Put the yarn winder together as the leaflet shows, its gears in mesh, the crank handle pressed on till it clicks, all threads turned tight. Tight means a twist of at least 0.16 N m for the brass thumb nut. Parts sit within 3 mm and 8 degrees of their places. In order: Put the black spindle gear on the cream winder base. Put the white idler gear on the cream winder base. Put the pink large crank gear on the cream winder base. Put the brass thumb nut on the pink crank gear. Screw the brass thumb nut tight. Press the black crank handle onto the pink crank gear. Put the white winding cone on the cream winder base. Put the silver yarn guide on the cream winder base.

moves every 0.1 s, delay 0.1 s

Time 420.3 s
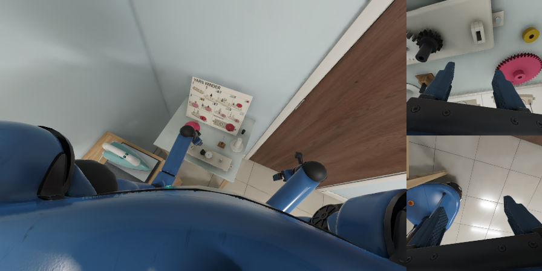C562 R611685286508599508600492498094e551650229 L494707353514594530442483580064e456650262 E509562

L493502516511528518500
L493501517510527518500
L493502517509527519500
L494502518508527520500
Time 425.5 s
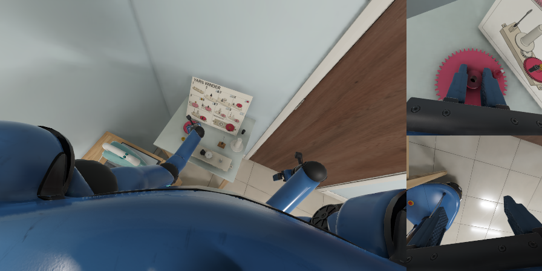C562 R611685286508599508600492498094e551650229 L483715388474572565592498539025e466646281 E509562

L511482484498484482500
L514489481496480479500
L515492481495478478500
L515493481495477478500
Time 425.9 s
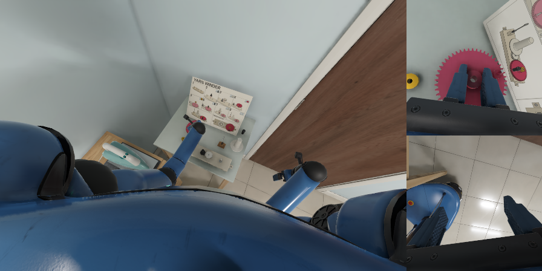C562 R611685286508599508600492498094e551650230 L488708381481581555575476561025e465648277 E509562

L515493480494476479500
L515492480493476480500
L516492480492475481500
L516493480492475482500
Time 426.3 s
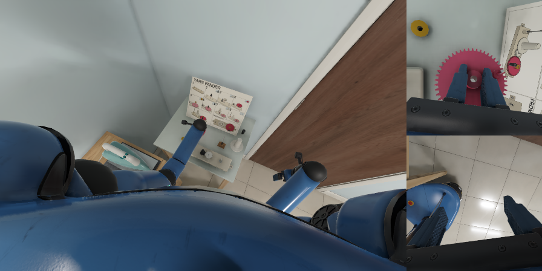C562 R611685286508599508600492498094e551650229 L496705371491591540533465588025e464648276 E509562

L516492480491474483500
L515493480490474484500
L515493481489473485500
L515494481489473486500
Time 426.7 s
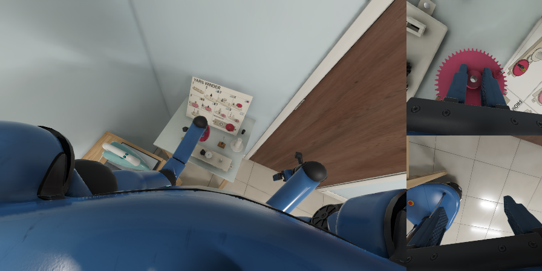C562 R611685286508599508600492498094e551650229 L502702362502597524488476596025e465648276 E509562

L515494480488473487500
L515494480487473488500
L515495480487472490500
L514496480486472491500
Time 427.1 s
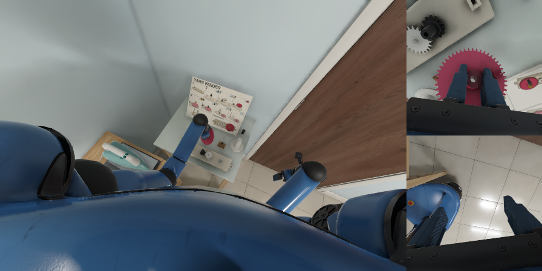C562 R611685286508599508600492498094e551650229 L508700354511599511451496587025e465648277 E509562

L514496481485473492500
L515495481484473493500
L515496481484473494500
L514497481483473495500
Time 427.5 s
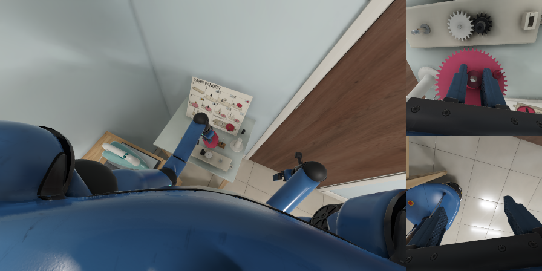C562 R611685286508599508600492498094e551650229 L516698344523597493418523552025e466647277 E509562

L514497480482474496500
L515497481482474497500
L515498481481474498500
L514499481481475499500
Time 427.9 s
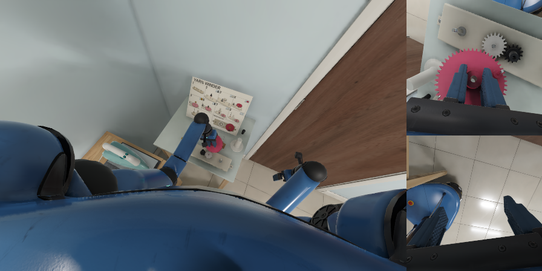C562 R611685286508599508600492498094e551650229 L522697337532593479407535513025e466647278 E509562

L514498481480475501500
L514498481479476502500
L514498481478477503500
L514498481478477503500
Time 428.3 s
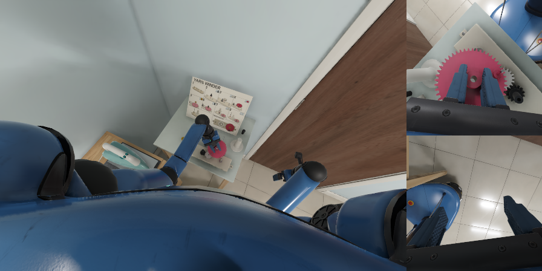C562 R611685286508599508600492498094e551650229 L528697328541584465410530467025e466647278 E509562

L513498482479478504500
L512499483479481505500
L510504486483485504500
L507510491488489503500
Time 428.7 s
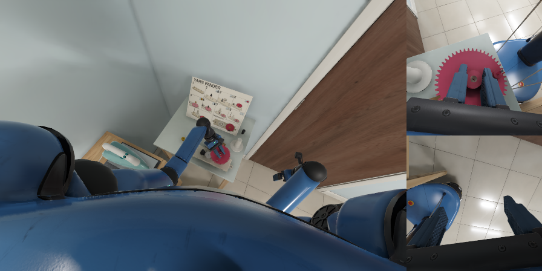C562 R611685286508599508600492498094e551650229 L534697320549573452426506433025e467647278 E509562

L503513495493494502500
L500511499
L500506500
L500501500
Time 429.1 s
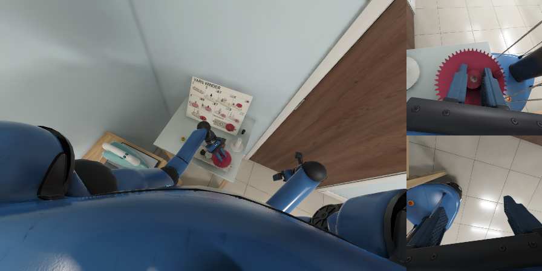C562 R611685286508599508600492498094e551650229 L535702318550571451430500429025e467647279 E509562

hold
hold
L500503500
L500506500499501499500
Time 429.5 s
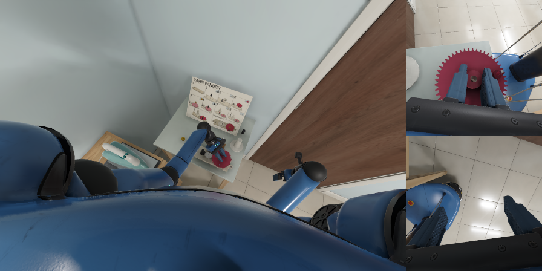C562 R611685286508599508600492498094e551650230 L535703319550571451430500429025e467647279 E509562

L500507500
L500506501
L499504500
hold
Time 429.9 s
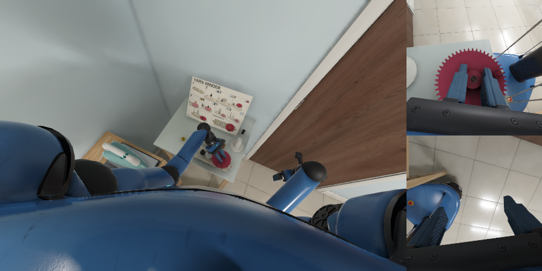C562 R611685286508599508600492498094e551650229 L535705318550570450429500429025e468646280 E509562

L500499500
hold
hold
hold
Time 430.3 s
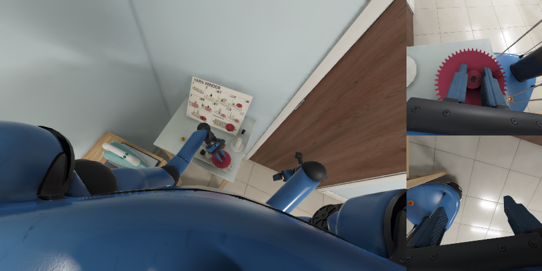C562 R611685286508599508600492498094e551650229 L535705319550570450429500429025e468646280 E509562

L500506500
L500513499
L500514499
L499512500
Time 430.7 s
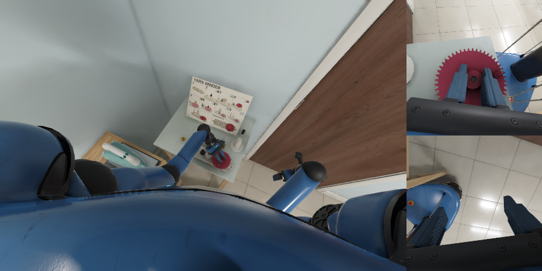C562 R611685286508599508600492498094e551650229 L535710319550570450429500429025e468646281 E509562

L499510500
L500508500
hold
L500500500
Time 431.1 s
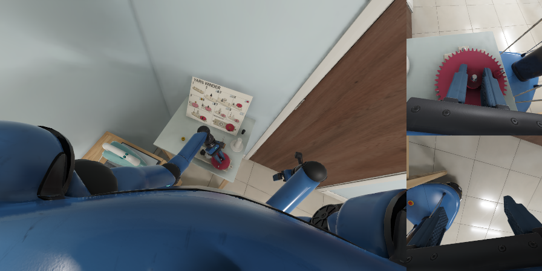C562 R611685286508599508600492498094e551650229 L535713319550570450429500429025e469645282 E509562

hold
hold
L500500500500500500515
hold
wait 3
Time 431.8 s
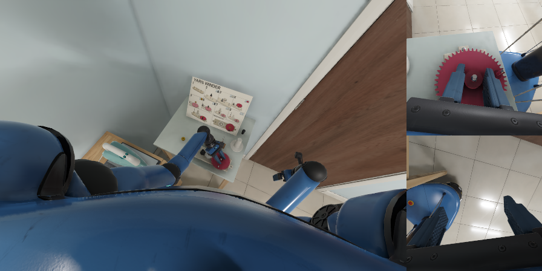C562 R611685286508599508600492498094e551650229 L535713319550570450429500429040e469645282 E509562

L500499500
hold
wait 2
L498494502500500500504
L494487506500500501500
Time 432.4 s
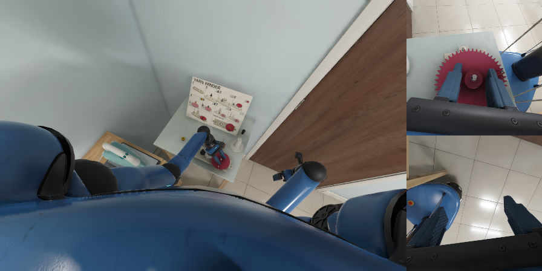C562 R611685286508599508600492498094e551650229 L535712319551570450429500429040e469646282 E509562

L487481510500499503500
L480478514501496505500
L470482519501492511500
L462488523501488516500
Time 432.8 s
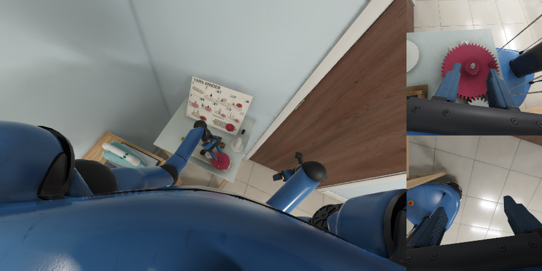C562 R611685286508599508600492498094e551650230 L524703327545577455437492423044e465646281 E509562

L459493526502486518500
L458497526502485518500
L458501526503484518500
L459504526504484518500
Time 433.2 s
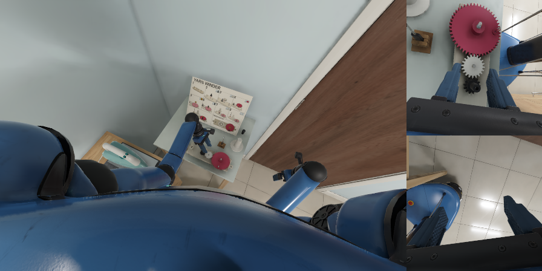C562 R611685286508599508600492498094e551650229 L507702337534588466457483411044e462647281 E509562

L459507526505484517500
L459509527506483516500
L460513527507482515500
L460515527508482514500
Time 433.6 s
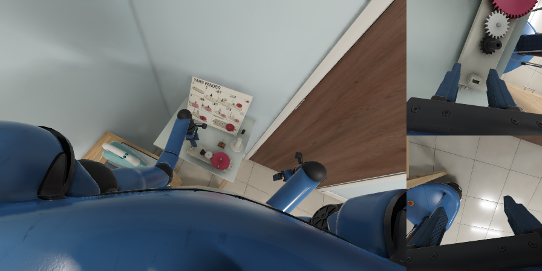C562 R611685286508599508600492498094e551650229 L487707350517597483490484402044e460647282 E509562

L462516526508483513500
L465517524508484512500
L470516520508487510500
L477513516506490507500
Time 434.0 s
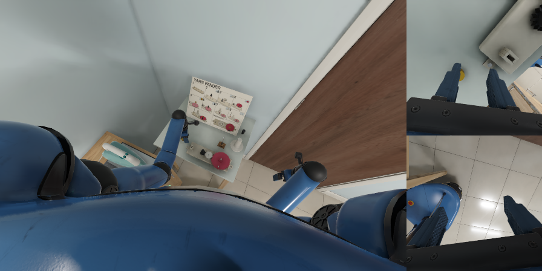C562 R611685286508599508600492498094e551650229 L473714359504600496514495401044e458646283 E509562

L484509512505492505500
L490506508504495503500
L495503503
hold
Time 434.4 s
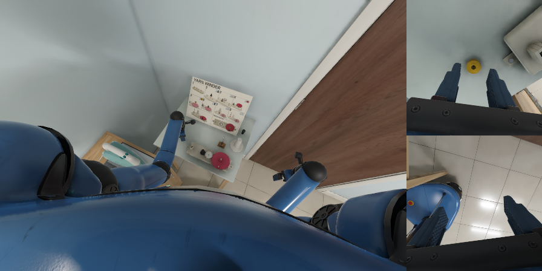C562 R611685286508599508600492498094e551650229 L469716362501600500520500402044e458646284 E509562

L500500500
hold
L500501500500499500500
L500505500500498500500
L501511500500497500500
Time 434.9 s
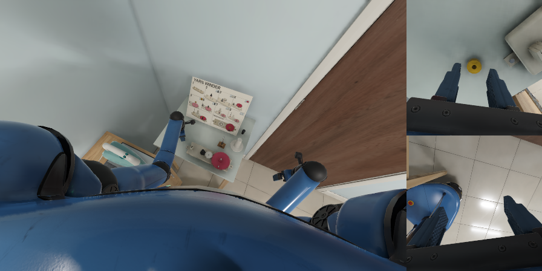C562 R611685286508599508600492498094e551650229 L469717363500600500522500402044e458646284 E509562

L501515500500497500500
L500516500500497500500
L500513500
L500509500
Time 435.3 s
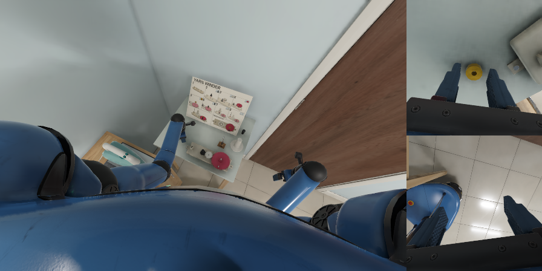C562 R611685286508599508600492498094e551650229 L469723362500600500526500403044e458646286 E509562

hold
hold
hold
L500500499
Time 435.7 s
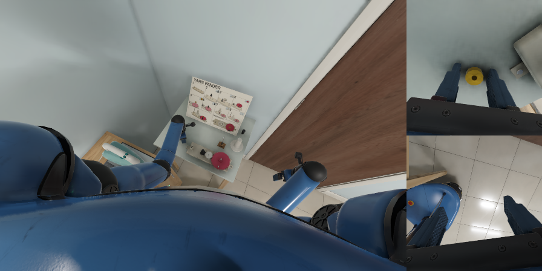C562 R611685286508599508600492498094e551650229 L469725362500600500526500403044e458645286 E509562

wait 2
L500500500500500500460
L500500500500500500460
L500500500500500500460
hold
L500499500
L500499500500500500468
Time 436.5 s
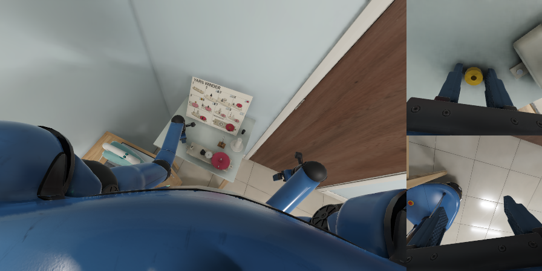C562 R611685286508599508600492498094e551650229 L469725362500600500526500403027e458645286 E509562

hold
hold
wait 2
L500492500
L503484500
